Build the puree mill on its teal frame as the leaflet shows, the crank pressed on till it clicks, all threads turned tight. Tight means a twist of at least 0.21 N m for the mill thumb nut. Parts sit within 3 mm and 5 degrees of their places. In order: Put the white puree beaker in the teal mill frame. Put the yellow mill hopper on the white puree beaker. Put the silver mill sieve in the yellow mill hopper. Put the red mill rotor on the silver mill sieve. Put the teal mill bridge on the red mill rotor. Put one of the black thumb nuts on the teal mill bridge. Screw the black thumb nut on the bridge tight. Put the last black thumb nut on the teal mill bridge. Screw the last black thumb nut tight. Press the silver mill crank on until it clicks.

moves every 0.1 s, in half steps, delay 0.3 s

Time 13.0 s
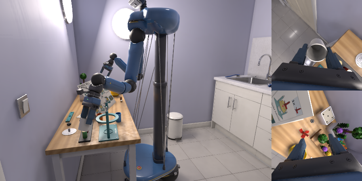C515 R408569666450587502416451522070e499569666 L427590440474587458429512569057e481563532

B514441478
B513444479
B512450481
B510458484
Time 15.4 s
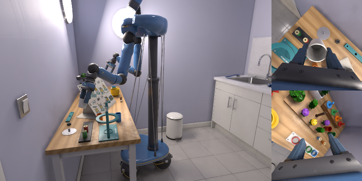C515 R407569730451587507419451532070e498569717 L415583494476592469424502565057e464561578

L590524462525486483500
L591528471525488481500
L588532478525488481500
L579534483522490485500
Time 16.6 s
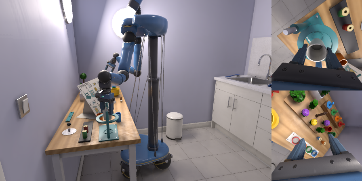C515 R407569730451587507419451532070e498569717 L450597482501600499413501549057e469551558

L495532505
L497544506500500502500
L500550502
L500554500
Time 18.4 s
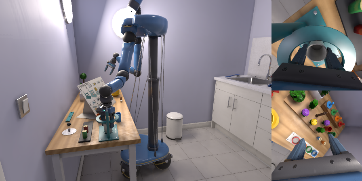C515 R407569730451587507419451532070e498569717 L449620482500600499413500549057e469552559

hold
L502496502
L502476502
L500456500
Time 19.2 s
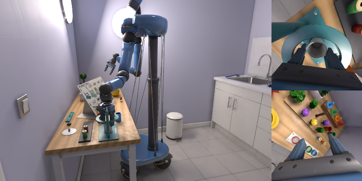C515 R407569730451587507419451532070e498569717 L450612482500600499413500549063e470552560

L496414497489510505500
L494400497482516510500
L490388501476518511500
L485382504472520512500
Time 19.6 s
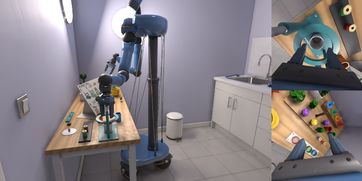C515 R407569730451587507419451532070e498569717 L449598482499600497414500551063e470553561

L474388510470522512500
L464400515468522510496
L450422521466522509500
L439444532467524507474
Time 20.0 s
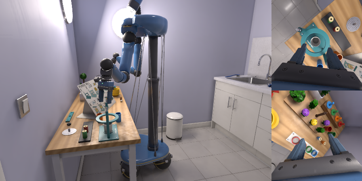C515 R407569730451587507419451532070e498569717 L446573483489597478422505562063e470555564

L428466550469524506500
L421482570473526506500
L421492586479528503500
L427494599488530500500
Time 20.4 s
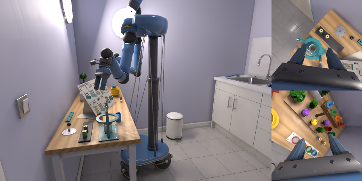C515 R407569730451587507419451532070e498569717 L433557491476587456435519573046e468559573

L434496606494532499500
L438498606496532499500
L440500609498532500500
L442500611500532500500
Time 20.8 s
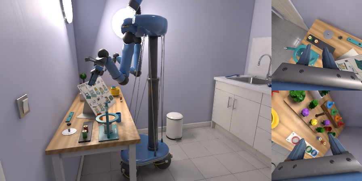C515 R407569730451587507419451532070e498569717 L418555509466581452450528582037e467564587

L445500613502534500500
L447500616502534500500
L447500616502534500500
L449500618502534502500
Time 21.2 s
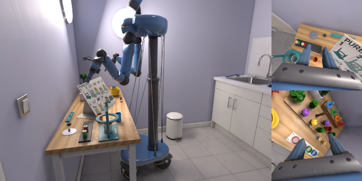C515 R407569730451587507419451532070e498569717 L403555536454580462475529592037e469567597

L451500616501532504500
L455500619501532504500
L458500621500534502500
L464500622500532502500
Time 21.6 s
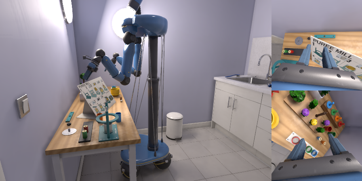C515 R407569730451587507419451532070e498569717 L393555559446580473495529595037e471568604

L470500623499532504500
L476500624499532504500
L486500625500530502500
L494500626500530502500
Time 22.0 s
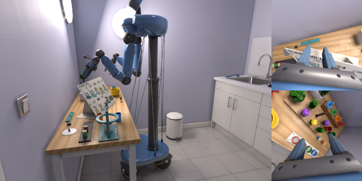C515 R407569730451587507419451532070e498569717 L385555586440578486518531594037e473568608

L504502626500528500500
L514502625500526498500
L525502623501524496500
L535504620501524496500
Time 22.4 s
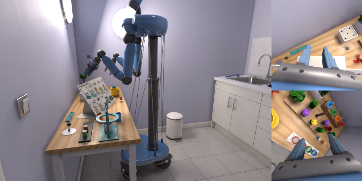C515 R407569730451587507419451532070e498569717 L383555614436577499538533587037e474568611

L548504616501522492500
L559506611501518490500
L565512608504518488500
L570520605504520486500
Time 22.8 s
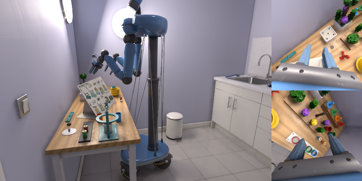C515 R407569730451587507419451532070e498569717 L389556640439579509554532578037e474568614

L568534601504524484500
L565550598505526482500
L560570587505528482500
L554586576507532483500
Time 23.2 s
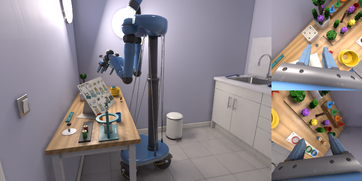C515 R407569730451587507419451532070e498569717 L406560667450584521569525568037e476568617

L544600561511534481500
L534610545512532484500
L522610529512530486500
L514602516510526487500
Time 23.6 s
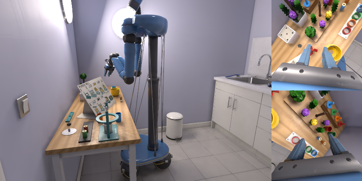C515 R407569730451587507419451532070e498569717 L417578684467588534585512551037e481569612

L507578507507518491500
L502552502507512495500
L500526500
L500508500
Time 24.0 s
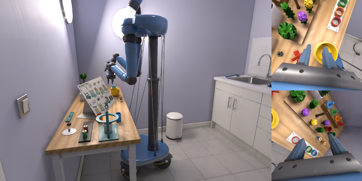C515 R407569730451587507419451532070e498569717 L421597688482588544594502535037e486568607

hold
hold
L502516498500500500497
L505534497500500500491
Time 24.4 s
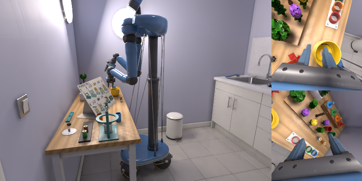C515 R407569730451587507419451532070e498569717 L421602688484587547595500532037e486568606

L505544497
L502546498500500500490
L500538500
L500526500
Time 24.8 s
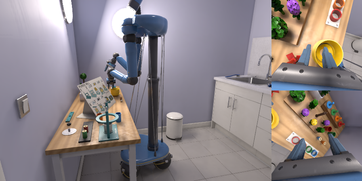C515 R407569730451587507419451532070e498569717 L422610688485587547595500531027e488568605

L500512500
hold
hold
L500500498500500500474
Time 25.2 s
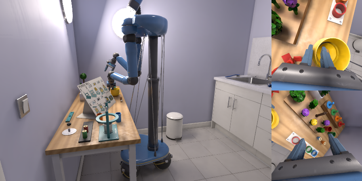C515 R407569730451587507419451532070e498569717 L422615688485587547595500531027e488568605

hold
hold
hold
hold
hold
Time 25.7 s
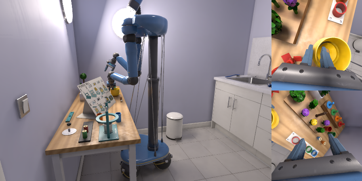C515 R407569730451587507419451532070e498569717 L422615688485587547595500531008e488568605

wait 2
L500476502499498504500
L498450500499496506500
L492422497498488512500
L487400494497480520500
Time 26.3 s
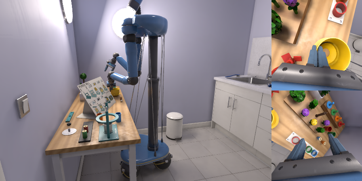C515 R407569730451587507419451532070e498569717 L422614688484587547595500532007e488568605

L479386489497478524500
L472382482498476526500
L461384474498476526500
L450388467500476526500
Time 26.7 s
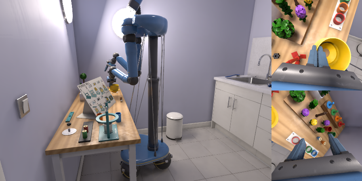C515 R407569730451587507419451532070e498569717 L419596687469585543590512542007e488568604

L438398457500478526500
L429408447500480526500
L421418442503482525500
L414428437503482523500
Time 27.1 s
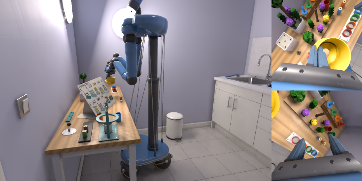C515 R407569730451587507419451532070e498569717 L408568679443575533575531558007e484569608

L409440430503484521500
L410452426503486519500
L415460419504486517500
L424464408504486513500
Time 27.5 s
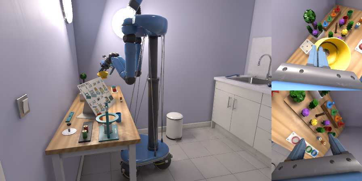C515 R407569730451587507419451532070e498569717 L392553667429565527562540567007e479568613

L438470396503484507500
L453474388504480503500
L470478383504478499500
L483480378505476495500
